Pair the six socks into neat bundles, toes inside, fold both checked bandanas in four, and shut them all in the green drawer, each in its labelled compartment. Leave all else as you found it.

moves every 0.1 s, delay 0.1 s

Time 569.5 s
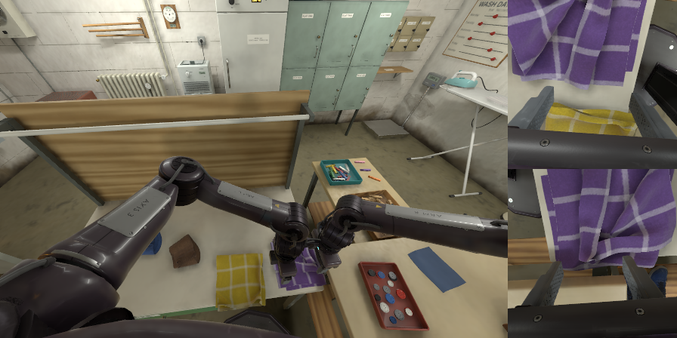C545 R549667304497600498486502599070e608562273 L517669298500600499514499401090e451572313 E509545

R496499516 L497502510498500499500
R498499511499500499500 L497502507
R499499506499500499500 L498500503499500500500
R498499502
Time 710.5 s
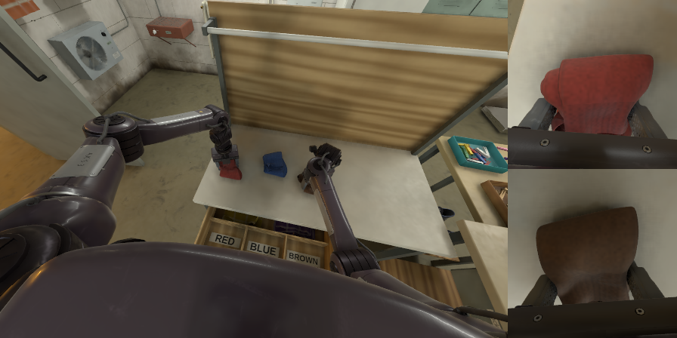C556 R557668342501600500596499530070e554617256 L462668366501600500598499520075e416569315 E512556

L499501498499500501497
R501499499501500500497
L499501498500500501497
R500499499500500500497
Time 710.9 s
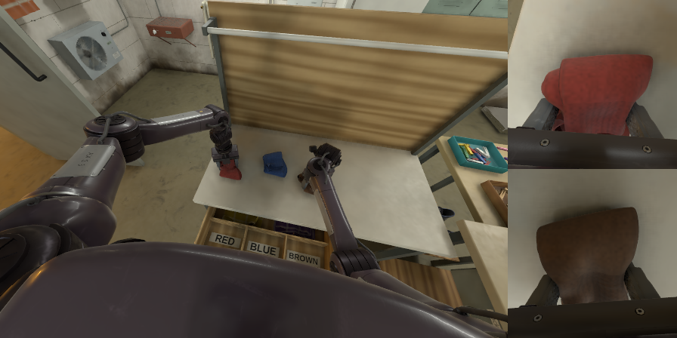C556 R557668342501600500596499530064e554618256 L462668366501600500598499520069e416569316 E512556

L499501498500500501497
R500500499500500500497
L499501498500500501497
R500499499500500501497
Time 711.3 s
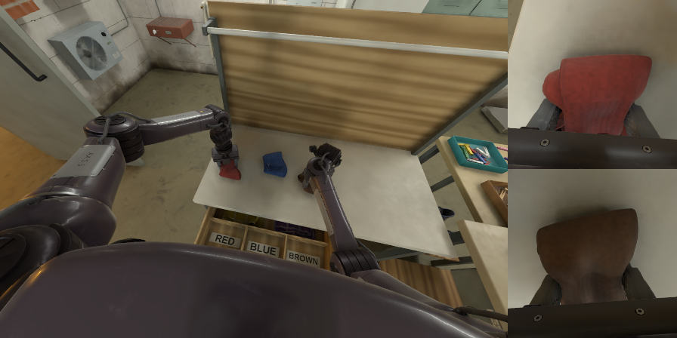C556 R557668342501600500596499530059e554617256 L463668366501600500598499520064e416569316 E512556

R500499499 L498502498500500500497
R500499499500500500497
L498501497499500501497
R500500499500500500497
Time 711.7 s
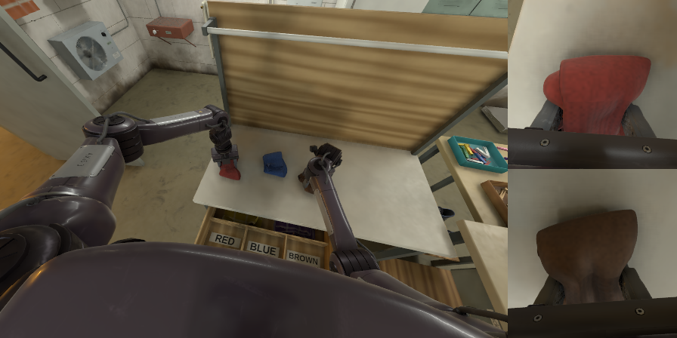C556 R557668342500600500596500530053e554617256 L462668366501600500598499519059e416569315 E512556

L499501498500500501497
R501499499500500500497
L499501498500500501497
R500499499500500500497
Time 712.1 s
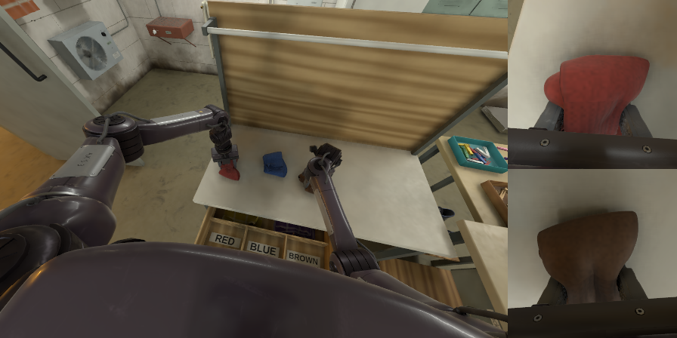C556 R557668342500600500596500530048e554617256 L462668366501600500598499519054e416569315 E512556

L499502498500500501497
hold
L499501498500500501497
R500500499
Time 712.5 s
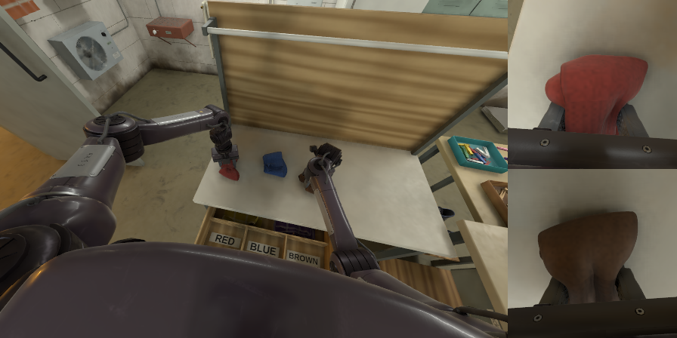C556 R557668342500600500595500530045e554617256 L462668366501600500598499519048e416569316 E512556

L499502498500500501497
hold
hold
hold
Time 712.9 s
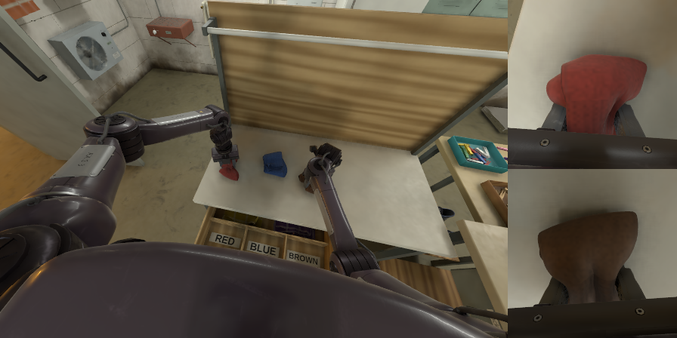C556 R557668342500600500596500530045e554617256 L463668366501600500598499519043e416569316 E512556

hold
hold
L499502498499499500503
hold
L499501498500500501500
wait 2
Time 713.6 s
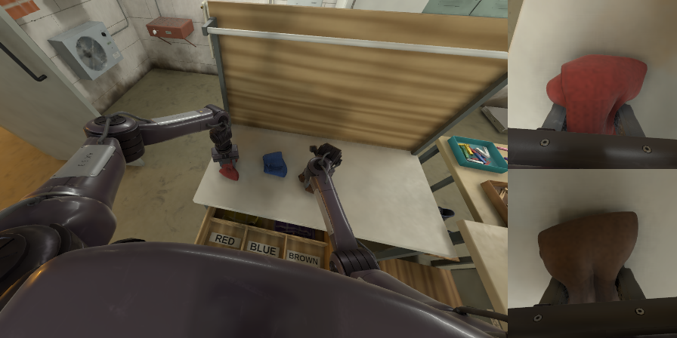C556 R557668342500600500596500530045e554617256 L463668366501600500598499520044e416569316 E512556

L499502498500500501497
hold
hold
L499502498500500500508
hold
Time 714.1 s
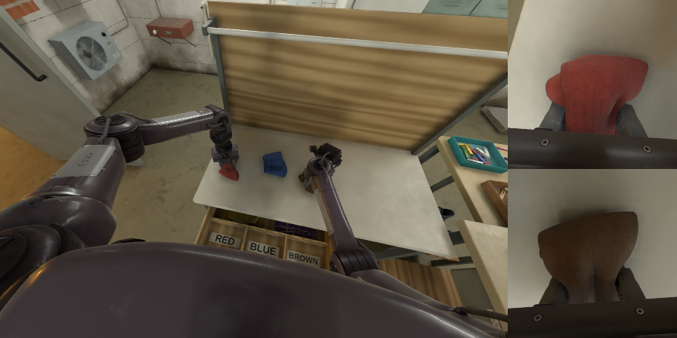C556 R557668342500600500596500530045e554617256 L462668366501600500598499520046e416569316 E512556

hold
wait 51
R500499499500500500497 L499501498500500501497
R500499499500500500508 L499501498500500501508
hold
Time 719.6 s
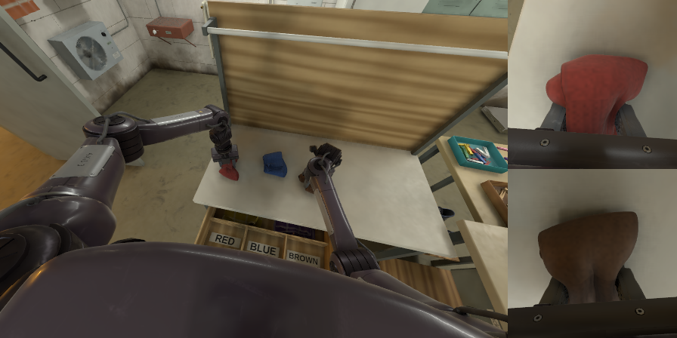C556 R557668342500600500595500530045e554617256 L462668366501600500598499519045e416569315 E512556

L499502498500500501508
R500500499500500500497
hold
hold
R501499499501500500508
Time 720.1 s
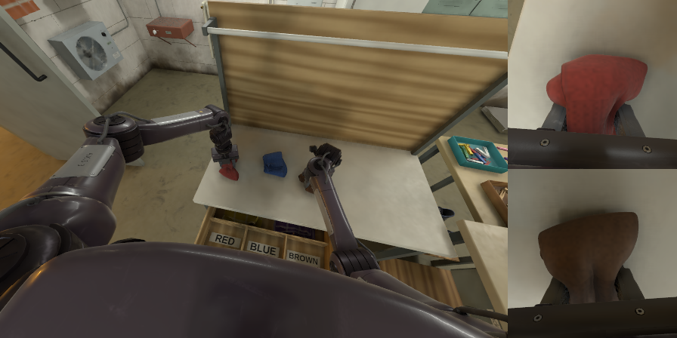C556 R557668342500600500595500530043e554617256 L462668366501600500598499519043e416569316 E512556

L499502498499500501508
R500500499
L499502497500500501508
hold
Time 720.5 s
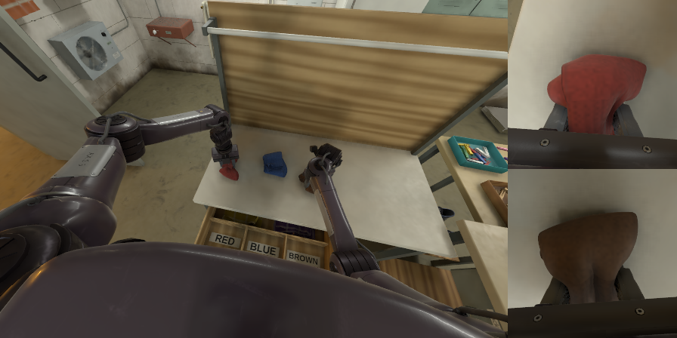C556 R557668342500600500595500530043e554618256 L463668366501600500598499519040e417569316 E512556

R500499499500500500508 L498502498500499500508
hold
L498502497500500501508
R500500499500500500508
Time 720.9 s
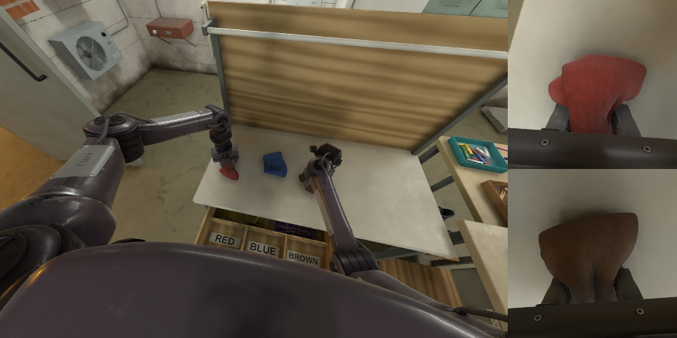C556 R557668342500600500595499530041e554618256 L462668366501600500598499520038e416569316 E512556

hold
R500500499500500500508 L499502498
hold
R500500499500500500508
L499502498499500501490
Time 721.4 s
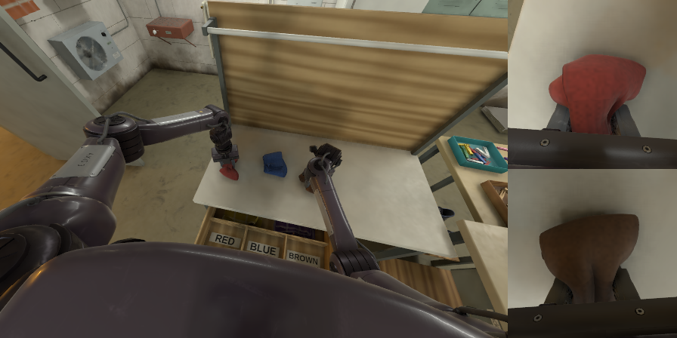C556 R557668342500600500595499530038e554618256 L463668366501600500598499520037e416569316 E512556

R500499499500500500490 L499502498499500501509
R501499499500500500490 L499502498500500501490
R501500499500500500508 L498502498500500500490
L498502497500500500506
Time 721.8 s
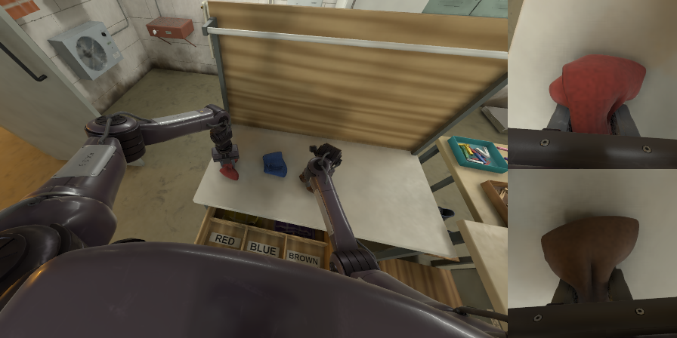C556 R557668342500600500595499530028e554618256 L463668366501600500598499519030e417569316 E512556

hold
hold
hold
hold
